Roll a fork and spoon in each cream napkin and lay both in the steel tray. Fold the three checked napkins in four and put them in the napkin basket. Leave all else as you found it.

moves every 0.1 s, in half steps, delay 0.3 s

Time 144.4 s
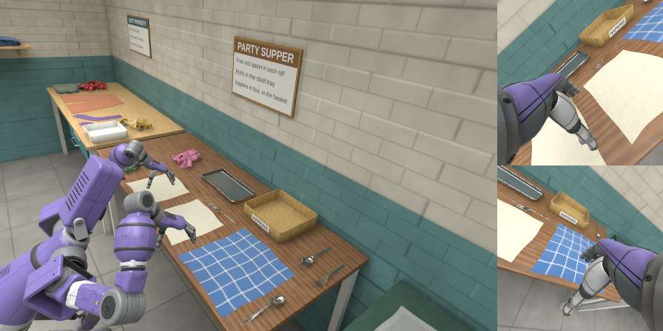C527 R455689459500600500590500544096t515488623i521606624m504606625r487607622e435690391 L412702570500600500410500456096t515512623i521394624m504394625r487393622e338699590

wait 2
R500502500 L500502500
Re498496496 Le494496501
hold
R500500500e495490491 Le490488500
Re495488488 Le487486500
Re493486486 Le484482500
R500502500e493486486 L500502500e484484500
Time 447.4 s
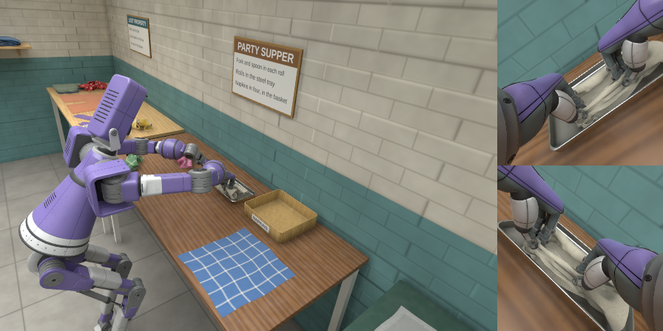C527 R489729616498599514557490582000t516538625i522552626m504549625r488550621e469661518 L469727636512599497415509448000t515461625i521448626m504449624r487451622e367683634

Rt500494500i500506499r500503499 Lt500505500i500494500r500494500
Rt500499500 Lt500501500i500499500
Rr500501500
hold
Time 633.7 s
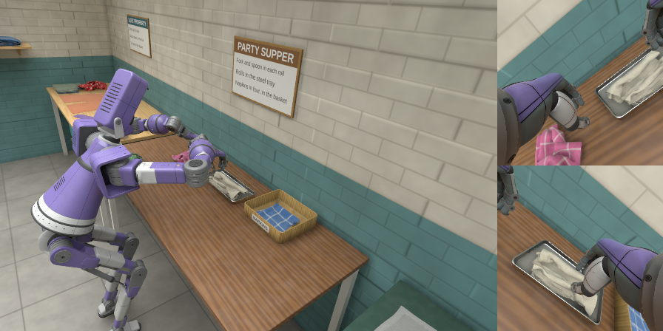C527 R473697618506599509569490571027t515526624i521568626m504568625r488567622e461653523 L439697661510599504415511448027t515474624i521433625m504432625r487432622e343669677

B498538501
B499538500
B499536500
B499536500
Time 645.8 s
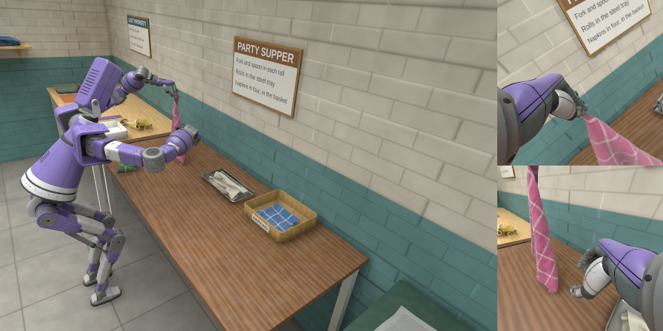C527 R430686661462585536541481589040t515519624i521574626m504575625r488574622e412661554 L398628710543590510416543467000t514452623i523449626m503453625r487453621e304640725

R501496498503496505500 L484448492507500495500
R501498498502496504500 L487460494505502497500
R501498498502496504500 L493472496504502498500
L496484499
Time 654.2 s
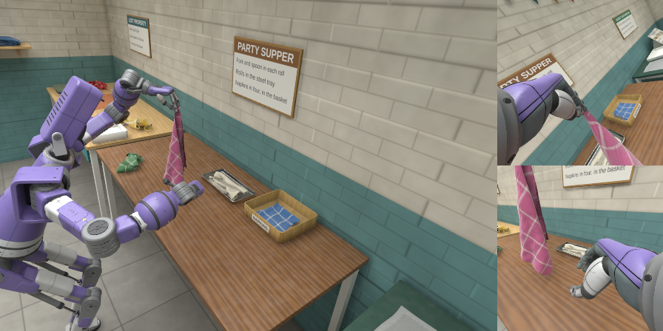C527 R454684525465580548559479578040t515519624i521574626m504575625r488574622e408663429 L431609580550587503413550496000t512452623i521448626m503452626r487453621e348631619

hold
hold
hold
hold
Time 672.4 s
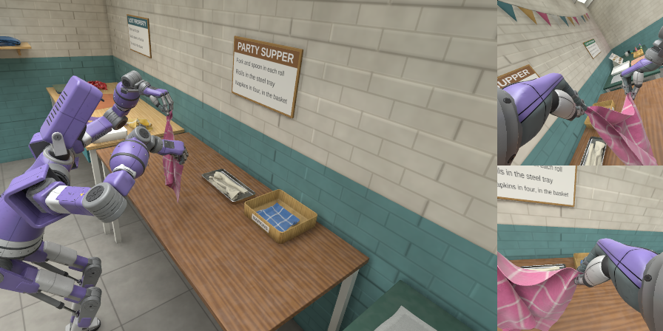C527 R444646538512586549595476520000t513541625i519550625m504553627r488547621e410636438 L420616584547587486416549524000t514452623i522447627m503453626r487453621e340643629

R495480481479490488500 L489530514502476504500
R495488483479490488500 L488532511503474505500
R494492485480492486500e500496503 L490534510502474507500
R495496488481492485500e503504500 L491534508502474507500
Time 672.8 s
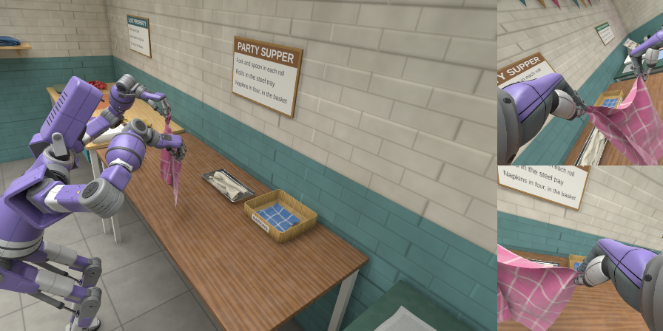C527 R443641533517592537591471530000t513541625i519550625m504553627r488547621e408633438 L417621588546589495412546509000t514451623i522446627m503453626r487453621e335643631

R495500491483492486500 L495538506504476508500
R495502491484494485500 L495542503505476509500
R494500492486494486500 L496542502505478507500
R494500492487494487500 L496540502503480505500
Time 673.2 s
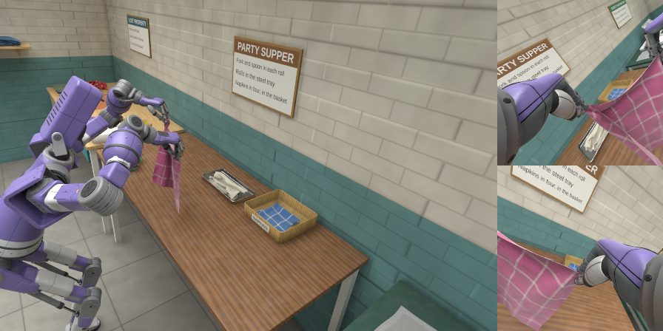C527 R442639529525594524585467540000t513541625i519550625m504553627r488547621e409633438 L415629591542591505410542492000t514451623i522446627m503453626r487453621e334643631

R495500496489496491500 L496532502503484505500
R497500497494498495500 L497522500502490504500
R498500499497498497500 L500512500
L500504500500498503500
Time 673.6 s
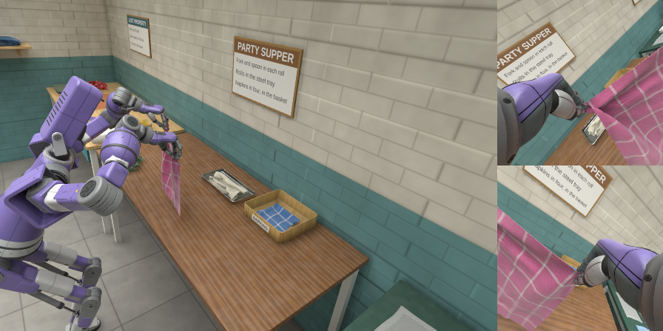C527 R441639527533593516580463547000t512541625i519550625m504553627r488547621e408632437 L414637592536592513410538480000t514451623i522446627m503453626r487453621e336643631

hold
L500500500500500500500
L500500500
hold
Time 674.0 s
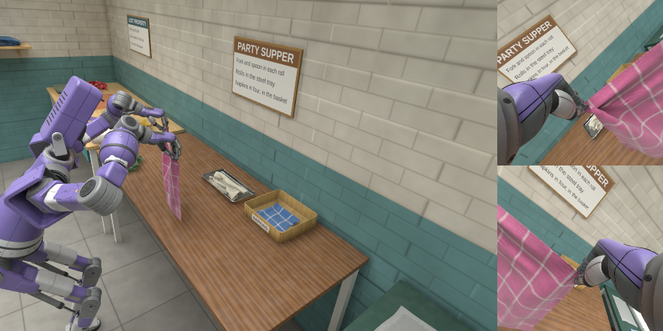C527 R441639527535593515579463549000t512541625i519550625m504553627r488547621e408632437 L413639592534593515410537477000t514451623i522446627m503453626r487453621e336643630

hold
hold
hold
hold
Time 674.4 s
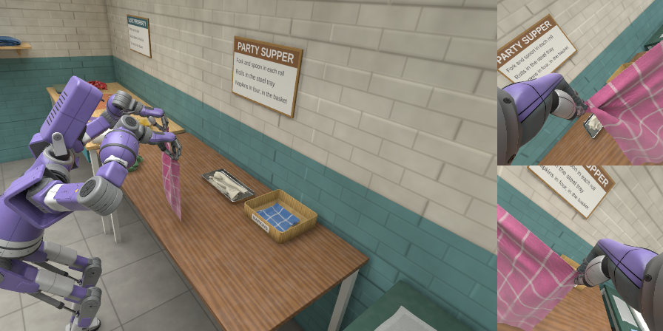C527 R441639527534593515579463549000t512541625i519550625m504553627r488547621e408632437 L413639592534593515410537477000t514451623i522446627m503453626r487453621e336643630

hold
hold
hold
hold
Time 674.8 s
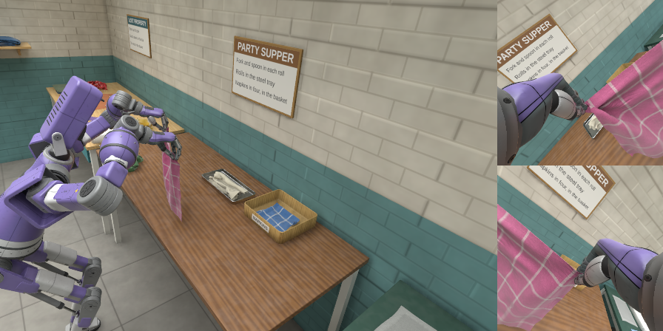C527 R441639527534593515579463549000t512541625i519550625m504553627r488547621e408632437 L413639591534593515410537477000t514451623i522446627m503453626r487453621e336643630

hold
hold
hold
hold
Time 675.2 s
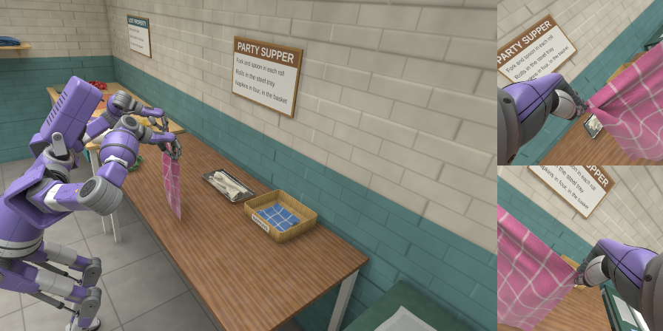C527 R441639527534593515579463549000t512541625i519550625m504553627r488547621e408632437 L413639591534593515410537477000t514451623i522446627m503453626r487453621e336643630

hold
hold
hold
hold
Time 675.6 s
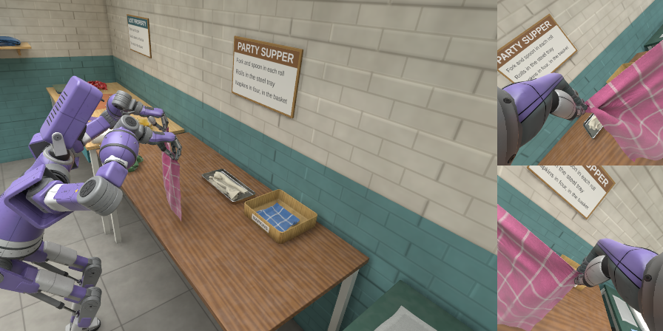C527 R441639527534593515579463549000t512541625i519550625m504553627r488547621e408632437 L413639591534593515410537477000t514451623i522446627m503453626r487453621e336643630

hold
R502514501499500502500 L502514501499500502500
R502528501499500504500 L502528501499500504500
R504544501496500507500 L503542503496500507500
R507548501495500509500 L506548505495500509500
R513552503496500512500e504512498 L511552506494500511500
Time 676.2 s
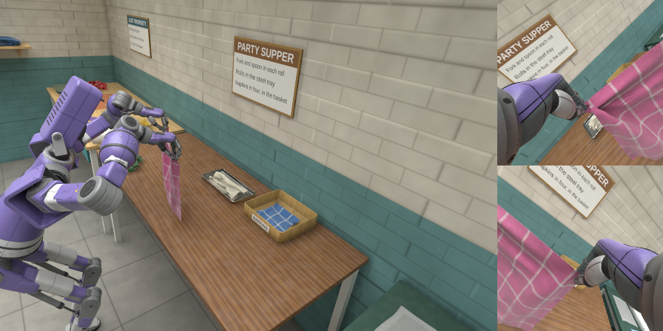C527 R441641527534593514579464549000t512541625i519550625m504553627r488547621e408633437 L413641592534593514410536477000t514451623i522446627m503453626r487453621e336645631

R517550504496500512500 L514552509496500512500
R528544510496500512500 L525544513496500512500
R539540516494500511500 L537540518495500509500e511510496
R549538522495500509500 L549536522495498509500
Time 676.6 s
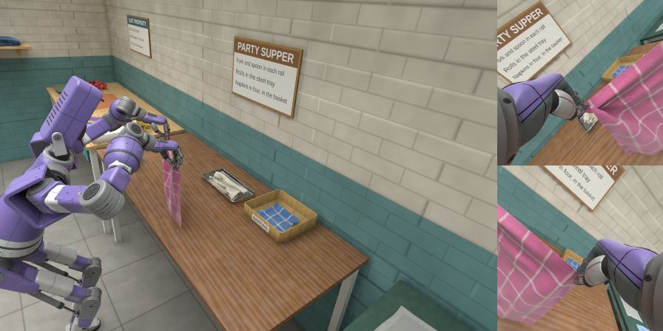C527 R443651528527596512582471550000t512541625i519550625m504553627r488547621e410636437 L415651592527596511407529476000t514451623i522446627m503453626r487453621e336650632

R553532523496500507500 L553532523495500509500
R553530523496500507500 L556530523496500507500
R552528522498500506500 L553528523498500506500
R553528523498500506500 L552528525499500504500
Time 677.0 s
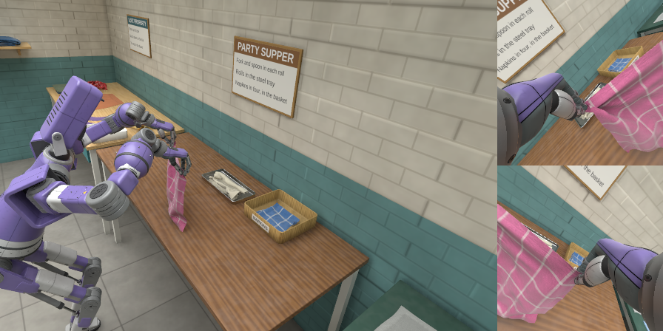C527 R451660531519598508584479551000t512541625i519550625m504553627r488547621e413639443 L423660596520598508406521474000t514451623i522446627m503453626r487453621e340652630

R553526523499500504500e512506533 L552528522499500504500
R552528522 L550528521
R548528521499500502500 L549528522499500502500
R546534520 L548532521
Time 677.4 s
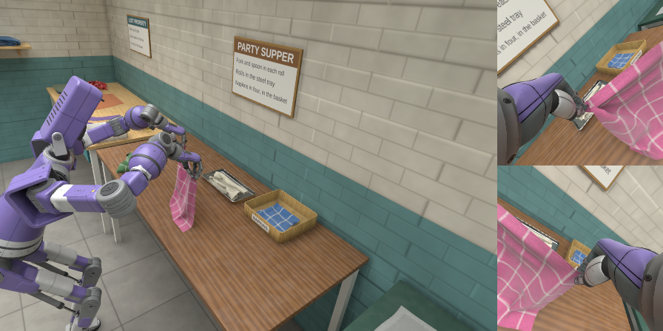C527 R462666536514599506585485551000t512541625i519550625m504553627r488547621e416641450 L434666601515599506405516475000t514451623i522446627m503453626r487453621e346654627

R546534520 L546536520
R544538518 L543538520
R543538520 L543538520e519506487
R543540520 L543540520e520506485
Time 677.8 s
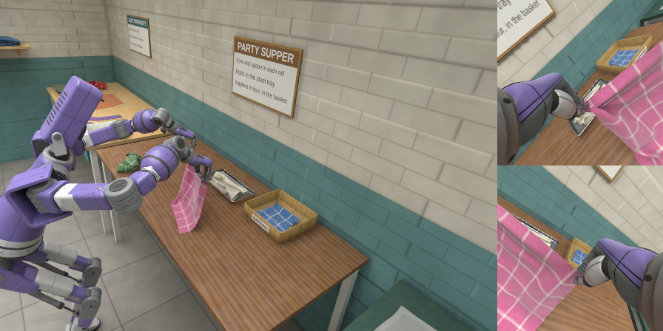C527 R472673540513599505585487551000t512541625i519550625m504553627r488547621e419644457 L444672605513599505404514475000t514451623i522446627m503453626r487453621e351657624

R544540518 L544538518e524512481
R543538517501500498500 L543540517501498498500
R544542518503500497500 L544540518503498497500
R542542519 L542542519503500497500
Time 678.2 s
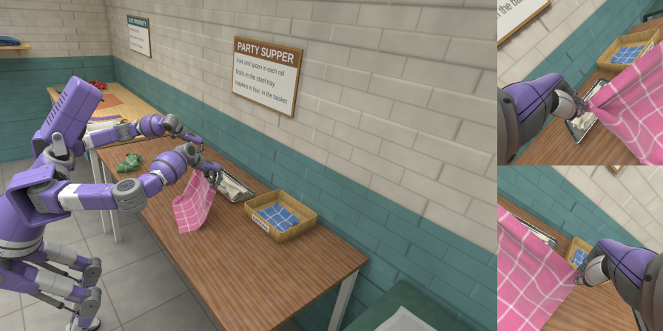C527 R481681544513599505585487551000t512541625i519550625m504553627r488547621e420648464 L454681609513599505404514474000t514451623i522446627m503453626r487453621e356659620

R542540519501500496500 L540542517
R537536518 L537538518501500496500
R531532513503500497500 L531532515
R524526509 L522524511
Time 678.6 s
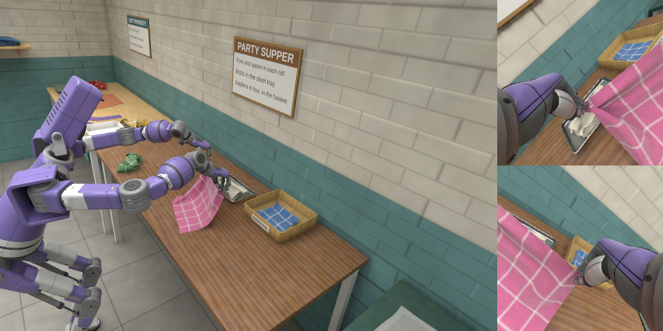C527 R491689548514599506585485551000t512541625i519550625m504553627r488547621e421653472 L463689613514599506405515474000t514451623i522446627m503453626r487453621e361663615

R516516505 L516516505501500498500
R507508504 L507510504
R502502501500500497500
R500500500e501492498 L500500500
